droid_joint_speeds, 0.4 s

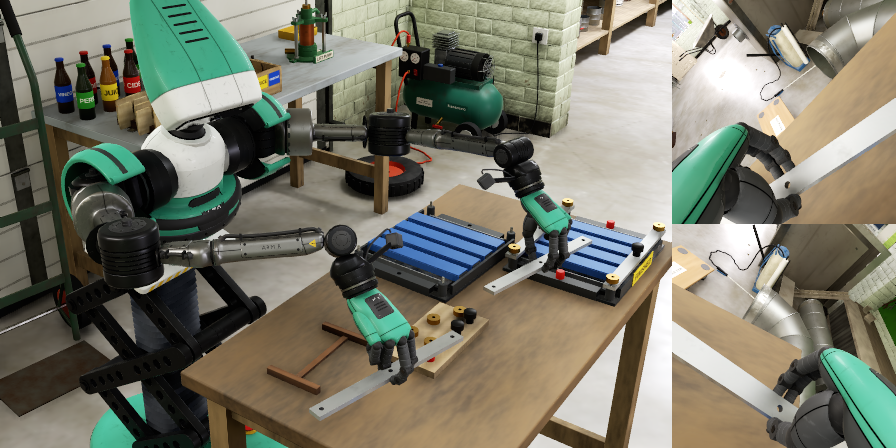R joints 113 35 -94 77 65 -72 60, 706 -170 107, 0 1 -100, 97 -22 0, 20, tips 15 30 124, 23 65 125, 6 65 125, -10 43 56, -22 42 51. L joints 103 41 -76 56 81 -63 1, 742 308 101, -1 0 -100, -98 22 1, 20, tips 15 -29 124, 24 -64 125, 6 -64 125, -10 -43 56, -22 -42 51. Torso joints 145. Base. Camera 1317 -1119 940, -54 71 -45, 80 60 0

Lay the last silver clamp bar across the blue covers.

[0.01, -0.01, 0.00, 0.02, -0.01, -0.02, 0.02, 0.95, 0.000, 0.000, 0.000, 0.000, 0.000, 0.000, 0.000, 0.000, 0.000, 0.000, 0.000, 0.000, 0.000, 0.000, 0.000, -0.01, 0.03, 0.01, 0.02, 0.02, 0.01, -0.01, 0.94, 0.000, 0.000, 0.000, 0.000, 0.000, 0.000, 0.000, 0.000, 0.000, 0.000, 0.000, 0.000, 0.000, 0.000, 0.000, 0.000, -0.034, 0.064, 0.114]
